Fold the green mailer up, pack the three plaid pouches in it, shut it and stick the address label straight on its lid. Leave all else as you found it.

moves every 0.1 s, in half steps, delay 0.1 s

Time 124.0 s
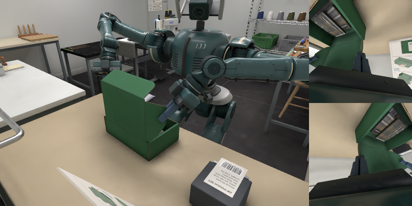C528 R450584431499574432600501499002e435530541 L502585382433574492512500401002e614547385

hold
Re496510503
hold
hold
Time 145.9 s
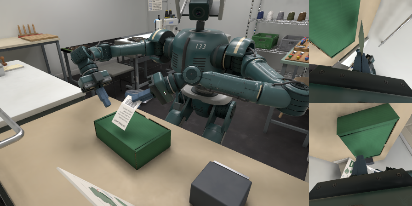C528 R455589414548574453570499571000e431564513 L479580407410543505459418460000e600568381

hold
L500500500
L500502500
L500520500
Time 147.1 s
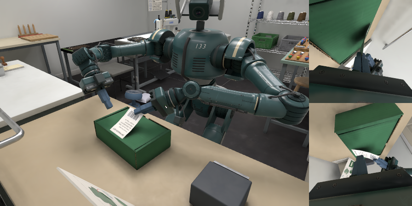C528 R458591410548574453570499571000e431564511 L481595409410542505459418460000e602576383

R565534434 L511530510
R549544450 L509528507
R530552472 L505524505
R512550487 L503514504
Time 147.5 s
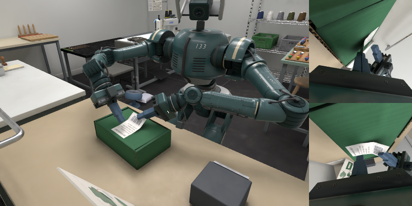C528 R470599399548575454570499571000e436567499 L483601410410543505459418460000e604580384

R504538497 L502504502
R500520500
hold
R500518502502500502500
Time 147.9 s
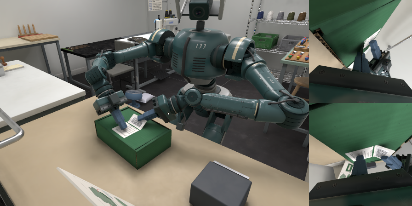C528 R471604398548574452571500571000e437571498 L483602411410543505459418460000e604581384

hold
hold
L500500500500500500500
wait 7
L500500500500500500512
hold
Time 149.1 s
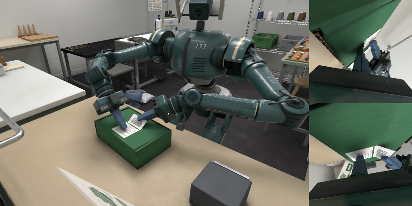C528 R471604398548573452571501571000e437571499 L483602411410543505459418460000e604581384

L500498500
hold
hold
hold
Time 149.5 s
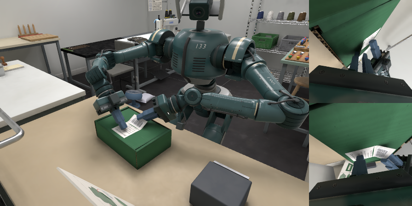C528 R471604398548573452571501571000e437571499 L483602411410543505459418460012e604581384

L500502498
L507500505
L518498516
L525494525
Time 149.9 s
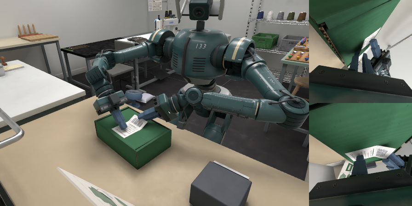C528 R471604398548573452571501571000e437571499 L484602412410543505459418460012e604581384

L529488528
L525484523
L518482516
R502510502 L523484493
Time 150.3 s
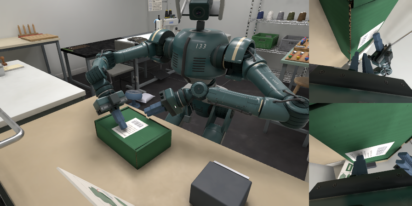C528 R471604398548573452571501571000e437571499 L490599418410543505459418460012e608582385

R505494507 L537484461
R518490518 L545480433
R530492530 L543472419
R527506526 L532462413
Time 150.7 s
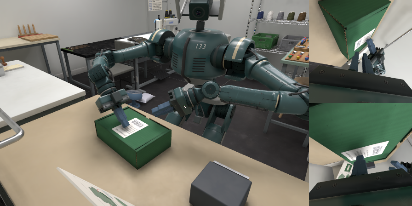C528 R474603400547574453571500571000e436570500 L498595408410543505458418460012e619575387

R513522512 L520454410
R503514504 L511452417
R505492507 L507458430
R516488518 L505468444
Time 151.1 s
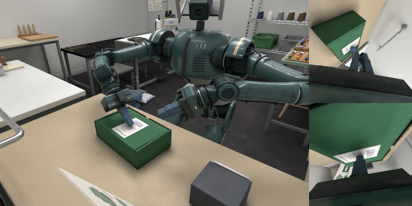C528 R477604403547574452571500571000e435570502 L503585389410543505459418460012e627566389

R528492530 L504476458
R527508528 L501484474500500502500e502494500
R513524512 Le502494500
R505514505 L500500498
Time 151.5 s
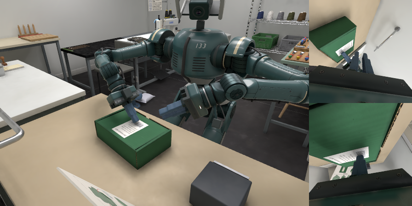C528 R481604408547574453571500571000e434569506 L503580381410543505459418460012e627565389

R505490507
R516486516
R529490526
R525508525
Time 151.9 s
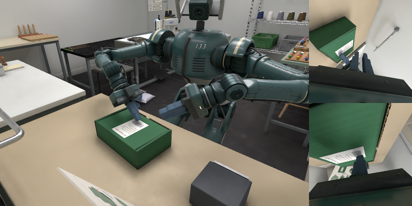C528 R484602410547574453571500571000e433569507 L503580381410543505459418460012e627565389

R511524511500500498500
R502518502
R500494500
R500470500
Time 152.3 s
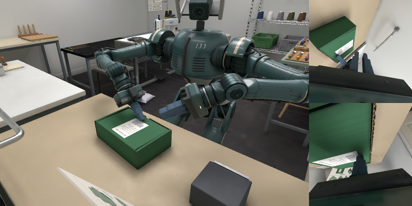C528 R486605413548574452571500571000e432571509 L503580381410543505459418460012e627565389

R500444500
R500452500
R500478500
hold
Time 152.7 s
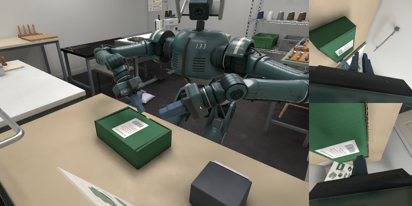C528 R486596413548574453571500571000e432567508 L503580381410543505459418460012e627565389

hold
R498498502500500500540 L500500500500500500540
R486490512500500500540 L500500500500500500540
R474480527500500500540 L500500500500500500540
R458470543500500500540 L500500500500500500540
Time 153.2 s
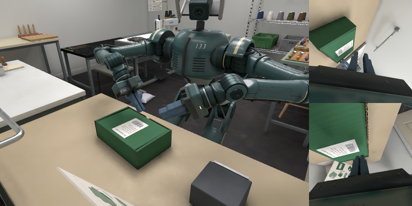C528 R485595414548574453571500571007e432566509 L503580381410543505459418460021e627565389

R447464551500500500540 L500500500500500500540
R444460557500500500540e487482565 L500500500500500500540
R444460557500500500540e490478563 L500500500500500500540
R444460557500498500540 L500500500500500500540e502500500
